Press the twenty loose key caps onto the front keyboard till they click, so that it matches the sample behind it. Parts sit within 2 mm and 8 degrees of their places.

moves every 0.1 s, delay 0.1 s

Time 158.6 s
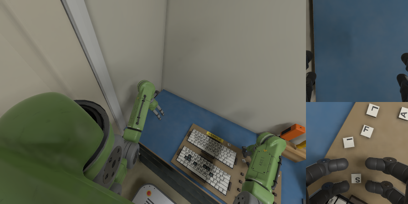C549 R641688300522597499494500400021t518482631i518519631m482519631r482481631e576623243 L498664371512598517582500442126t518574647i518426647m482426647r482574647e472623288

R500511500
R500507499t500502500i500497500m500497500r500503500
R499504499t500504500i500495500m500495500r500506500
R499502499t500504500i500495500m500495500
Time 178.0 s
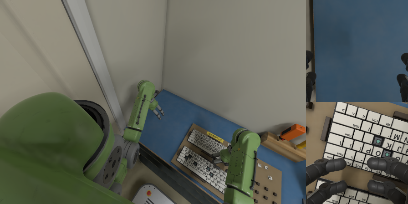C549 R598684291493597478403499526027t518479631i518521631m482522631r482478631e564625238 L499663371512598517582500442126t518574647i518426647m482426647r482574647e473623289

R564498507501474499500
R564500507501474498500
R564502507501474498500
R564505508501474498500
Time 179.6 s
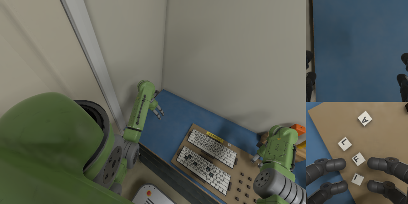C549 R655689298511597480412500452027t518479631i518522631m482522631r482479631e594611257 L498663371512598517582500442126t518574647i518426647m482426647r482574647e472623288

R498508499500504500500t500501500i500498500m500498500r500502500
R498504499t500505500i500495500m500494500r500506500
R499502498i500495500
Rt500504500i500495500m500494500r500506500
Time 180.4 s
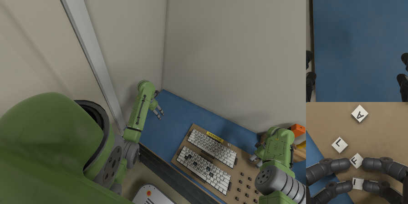C549 R655693299510597479409500459014t518484631i518515631m482515631r482486631e596610259 L498663371512598517582500442126t518574647i518426647m482426647r482574647e472623288

Rt500504500
Rt500499500m500498499r500502499
Rt500500499i500496498m500495498r500506498
Rt500501498i500495497m500493497r500507497
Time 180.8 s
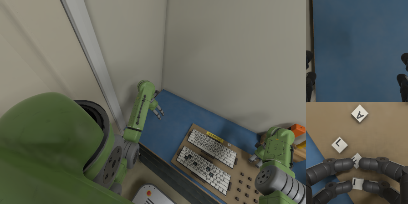C549 R655693299509597479409500459006t518489631i518510631m482515631r482485631e596610259 L498663371512598517582500442126t518574647i518426647m482426647r482574647e472623288

Rr500507497
R499499498m500492496r500508496
R499498498t500501499i500498498m500492496r500508496
R499496499t500502499i500498498m500491495r500509495
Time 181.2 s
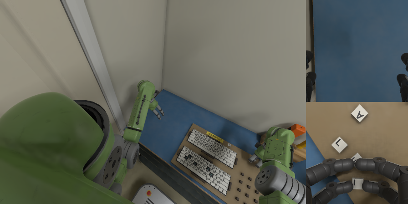C549 R654693298509597479409500459001t518489629i518506628m482514631r482486631e596610259 L498663371512598517582500442126t518574647i518426647m482426647r482574647e472623288

R499493499i500497498m500490495r500509495
R499491499t500502499i500497499m500489495r500510495
R498490498t500502499i500497498m500489494r500511494
R499491499i500497499
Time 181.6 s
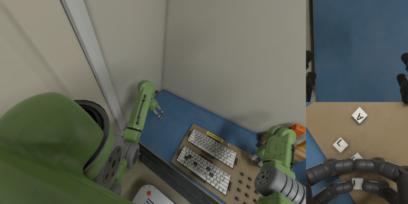C549 R654691298509597479409500459000t518490628i518504627m482514631r482487631e595610258 L498663371512598517582500442126t518574647i518426647m482426647r482574647e472623288

Rt500497501i500504502m500496498r500504498
hold
Rt500498501
Rt500502500i500498499m500492496r500508496
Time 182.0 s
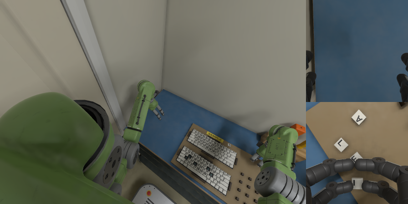C549 R654689298509597479409500459000t518489628i518505628m482514631r482486631e595610258 L498663371512598517582500442126t518574647i518426647m482426647r482574647e472623288

R493495498501494500500t500505498i500494497m500489494r500512494
R485489497501487500500t500504498
R472487495500476500500
R461488495499466500500t500499500i500501500m500492496r500508496
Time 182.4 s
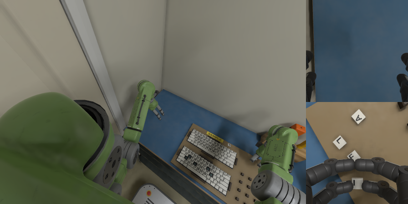C549 R651687298511598481413501450000t518491628i518504627m482514631r482487631e591613255 L498664371512598517582500442126t518574647i518426647m482426647r482574647e472623288

R455492495499461500500t500497502i500504502m500496498r500504498
R453494496500459500500
R453497496500459500500t500499500i500501500m500494497r500506496
R453499496499459501500t500503498i500495498m500490495r500510494
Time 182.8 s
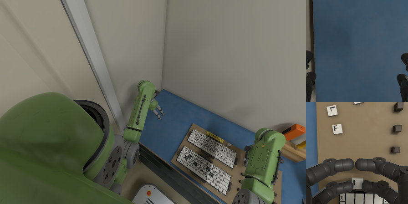C549 R637683297520597488445501416001t518489629i518506628m482514631r482487631e573621242 L498663371512598517582500442126t518574647i518426647m482426647r482574647e472623288

R452500497499459501500t500504497i500494496m500489494r500512493
R450501497499458501500i500495497
R449502497500458500500t500502499i500498498r500511494
R449504497500459500500t500497502i500504503m500496498r500504498
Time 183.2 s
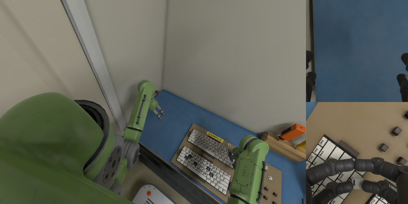C549 R614683296523597503512500401000t518491628i518503626m482514631r482487631e559625228 L498664371512598517582500442126t518574647i518426647m482426647r482574647e472623288

R448506496500459501500
R448508495500459501500i500503502
R456511496500466501500t500502499i500498499m500492496r500508496
R467513497500475501500t500505498i500494496m500489494r500512494
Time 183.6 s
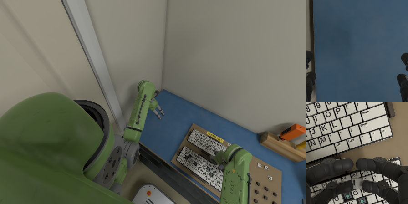C549 R592685295517597515567500426003t518488629i518507629m482514631r482487631e550626215 L499663371512598517582500442126t518574647i518426647m482426647r482574647e473623289

R481510498500485501500
R493504499
R498501499t500499500i500501500m500492496r500508495
Rt500496501i500504502m500496498r500504497
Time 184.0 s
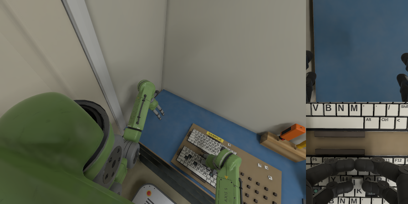C549 R582689294512597519583500444000t518491628i518504627m482514631r482487631e548626210 L499664371512598517582500442126t518574647i518426647m482426647r482574647e473623289

Rr500504498e499489499
R500501498t500499500i500500501m500494497r500506496e500492500
R500504498t500503499i500496498m500491495r500509495e500496500
R500505499t500502499i500497498m500492496r500508496e500500500
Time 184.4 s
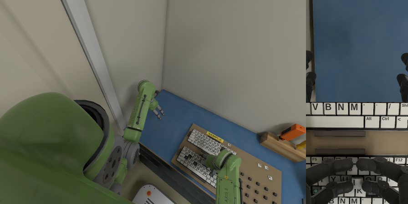C549 R582690294512597519583500444003t518488629i518507629m482514631r482487631e548625210 L499664371512598517582500442126t518574647i518426647m482426647r482574647e473623288

R500504499t500498501i500504501m500497498r500503498
Rt500495502i500510503m500501499r500498499
R500501499t500495502i500511503m500502500r500497500
Rr500497500
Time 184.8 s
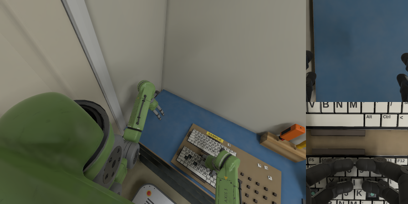C549 R582692294512597519583500444005t518487629i518508629m482514630r482486631e548625210 L499664371512598517582500442126t518574647i518426647m482426647r482574647e473623288

hold
R499498499
R500496499t500502500i500499500m500500501r500500501
R501495500t500506500i500495500m500495500r500505500
